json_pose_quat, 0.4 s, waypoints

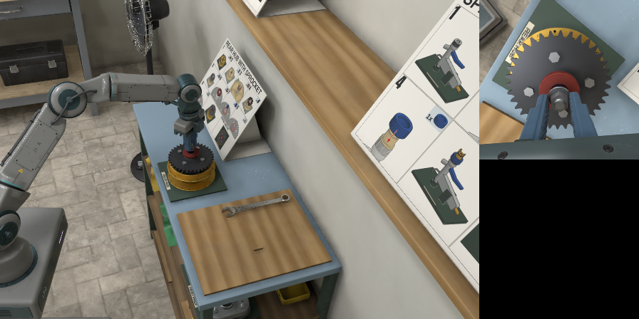R 561 401 982, 2 2 -100, 52 86 3, 24. Base. Camera 639 -905 2067, 5 75 -66, 100 -3 4
{"arm": {"position": [0.561, 0.401, 0.982], "rotation": [0.005, 0.268, 0.963, 0.012], "gripper": 0.024}, "base": [0.000, 0.000, 0.000]}

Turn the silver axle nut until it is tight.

{"arm": {"rotation": [0.005, 0.284, 0.959, 0.011], "gripper": 0.000}}
